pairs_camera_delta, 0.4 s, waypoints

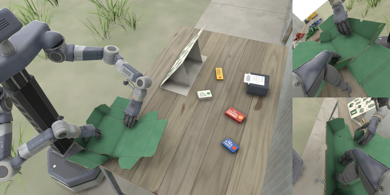R -312 226 1258, 6 67 74, 80 -48 36, 43, tips 15 18 125, 21 76 126, 4 76 125, -12 76 121, -27 78 110. L -87 112 1307, 0 58 82, 53 -69 49, 96, tips 15 12 123, 21 -106 124, 4 -107 125, -12 -107 122, -28 -105 102. Base. Camera 1922, -9 -64 -76

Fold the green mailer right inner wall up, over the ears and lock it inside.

R: position x=-8 y=-6 z=+6 rotation rx=+0.4 ry=+2.7 rz=+3.3 thumb thumb_x=+0 thumb_y=+0 thumb_z=+0 index index_x=+0 index_y=-1 index_z=+0 middle middle_x=+0 middle_y=+0 middle_z=+0 ring ring_x=+0 ring_y=+0 ring_z=+0 little little_x=+0 little_y=+1 little_z=+0 | L: position x=+0 y=+6 z=-5 rotation rx=+0.3 ry=+2.5 rz=+3.1 thumb thumb_x=+0 thumb_y=-1 thumb_z=+1 index index_x=+0 index_y=+1 index_z=+0 middle middle_x=+0 middle_y=+0 middle_z=+0 ring ring_x=+0 ring_y=+0 ring_z=-1 little little_x=+0 little_y=+0 little_z=+0 | base forward=+0 left=+0 turn_left=+0.0
